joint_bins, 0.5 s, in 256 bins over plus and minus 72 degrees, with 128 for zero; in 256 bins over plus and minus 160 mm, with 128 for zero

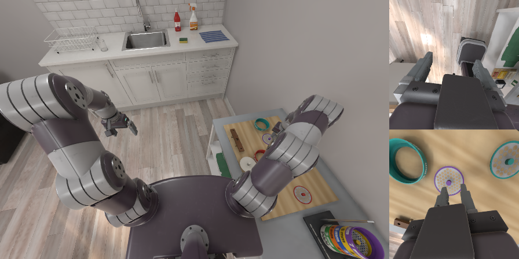R joints 47 43 24 78 0 23 0, 403 -551 80, 14 -15 -98, -71 -70 1, 30. L joints 23 12 21 104 0 43 -23, 390 330 232, 0 0 -100, 0 -100 0, 94. Torso joints 755. Base. Camera 13 -5 798, 55 -3 -83, -6 -100 0

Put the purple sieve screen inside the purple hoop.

126 135 126 122 128 130 129 81 128 128 128 128 128 128 128 255 128 128 128 128
